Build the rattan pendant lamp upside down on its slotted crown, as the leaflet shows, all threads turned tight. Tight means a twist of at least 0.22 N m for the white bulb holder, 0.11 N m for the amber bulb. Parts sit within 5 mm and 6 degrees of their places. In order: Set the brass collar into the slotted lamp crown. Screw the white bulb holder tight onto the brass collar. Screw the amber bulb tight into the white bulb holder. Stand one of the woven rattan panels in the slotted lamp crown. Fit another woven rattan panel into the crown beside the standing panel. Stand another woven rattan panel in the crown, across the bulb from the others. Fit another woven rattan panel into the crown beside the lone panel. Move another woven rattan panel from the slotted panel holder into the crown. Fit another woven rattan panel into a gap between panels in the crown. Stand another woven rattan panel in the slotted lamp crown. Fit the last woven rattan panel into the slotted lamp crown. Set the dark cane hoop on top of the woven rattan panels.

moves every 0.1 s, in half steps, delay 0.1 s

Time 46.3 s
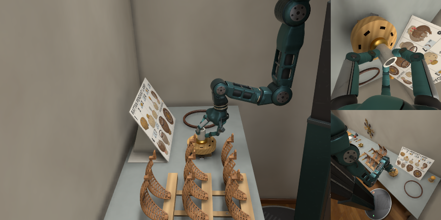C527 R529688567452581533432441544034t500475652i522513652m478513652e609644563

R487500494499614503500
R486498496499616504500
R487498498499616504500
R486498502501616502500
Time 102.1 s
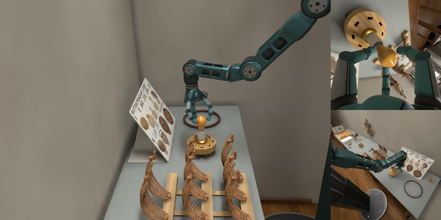C527 R527674570524577442530437429058t500463652i532519652m468519652e582616568

R494500494503418501500t500510500i491495500m509495500
R496500495503436501500t500502500i497498500m503498500
R499500496500456500500t500507498i490494497m510494497
R499500498500474500500t500511496i483490493m516491493
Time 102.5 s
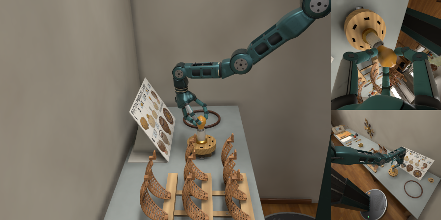C527 R526674569553578465565437457046t500469652i527516652m473515652e570605565

Rt500516494i479488490m521488490
Ri480488490
hold
hold
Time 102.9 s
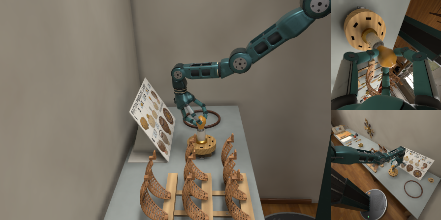C527 R526674569554578468567437460041t500473651i526515652m475514651e570605565

R501500502500512500500
R501500504500524500500
R502500506500542500500
R504500507500560500500
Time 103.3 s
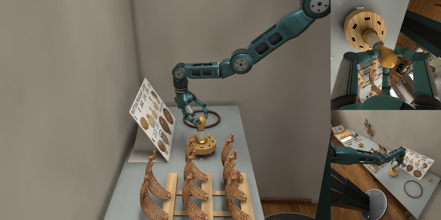C527 R526674569548578459559437449041t500473651i526515652m475514651e572607566

R509500508500580500500
R511500507500596500500
R513500506498608501500
R514500504498614501500
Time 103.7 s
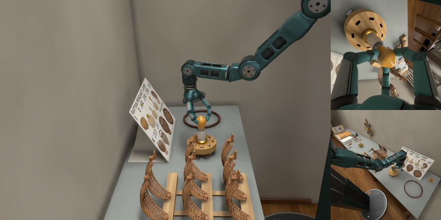C527 R527674569518578440523437425041t500473651i526515651m475514651e581615568

R515500500499616498500
R513500496499616498500
R513500494497616499500
R512500490498614501500
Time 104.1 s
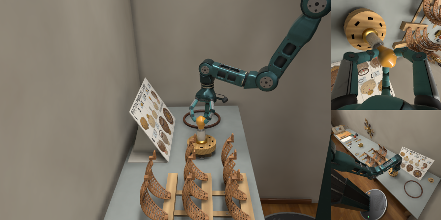C527 R529675569461578451452437439041t500473651i525515651m475514651e603629562

R509500489500612500500t500512496i480490491m520490491
R506500487497612499500i480490491m520490491
R505500488497610499500i480490491m520490491
R500500487498606501500i480490491m520490491
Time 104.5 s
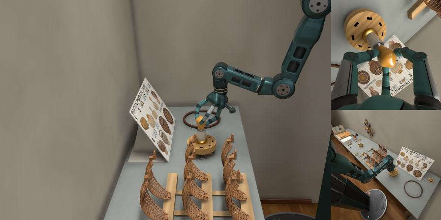C527 R529675568437578495422437493041t500473651i525515651m475515651e614633554

R498500488498606501500i480490491m520490491
R496500489498608501500i480490491m520490491
R493500490500612500500i479490491m520490491
R491500490500614500500i479490491m520490491
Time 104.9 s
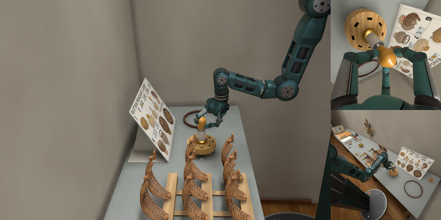C527 R529675567449578536436437544041t500473651i525515651m475514651e613633551

R489500493499616503500i479490491m520490491
R488500495499616503500i479490491m520490491
R487500498500616500500i479491491m520490491
R485500500500616500500i479491491m520490491
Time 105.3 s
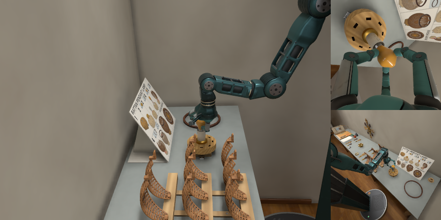C527 R528675567500578563499437578041t500473651i525515651m475515651e593626547

R487500504501616502500i479491491m520490491
R487500506501616502500i479491491m520490491
R488500508501614502500i479491491m521490491
R491500511501608502500i479491491m521491491
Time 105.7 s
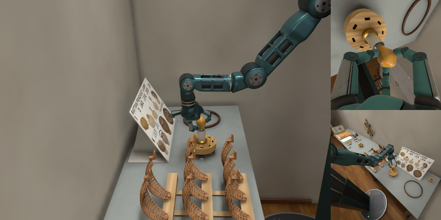C527 R527675567547577542558437552041t500473651i525515652m475515651e575613550

R495500510501594502500i479491491m521491491
R497500509500578500500i479491491m521491491
R498500507500558500500i479491491m521491491
R497500505500540500500i479491491m521491491
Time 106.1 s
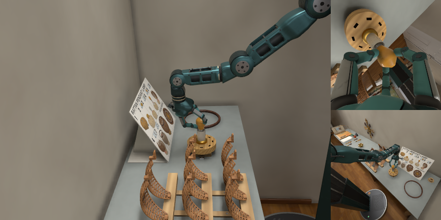C527 R526675568562578511576437514041t500473651i525515652m475515651e568605556

R499500503501522502500i479491491m521491491
Ri479491491m521491491
R498500501500502500500i479491491m521491491
Ri479492491m521491491
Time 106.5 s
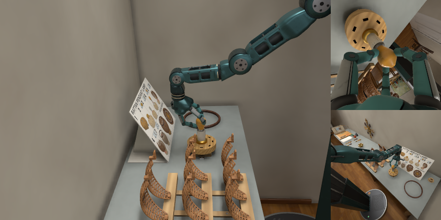C527 R526675568562578502578437502041t500473651i526515652m475515651e567604558

Ri478492491m521491491
Rt500511495i480492491m520492491
Rt500505498i490496497m510496497
R500500500500496500500t500499500i500500501m500500501
Ri501500500m499500500
R500500500t500499500i501501500m499501500
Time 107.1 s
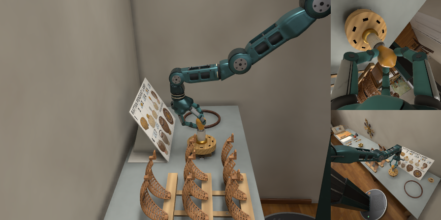C527 R526675568562578502578438503042t500472651i526515652m474515652e567604558

R500500500499492498500t500498500i501501499m499501499
R501500497500482500500t500497500i502501499m498501499
R503500495500466500500t500494501i504502500m496503500
R504500492502448499500t500494501m495503501
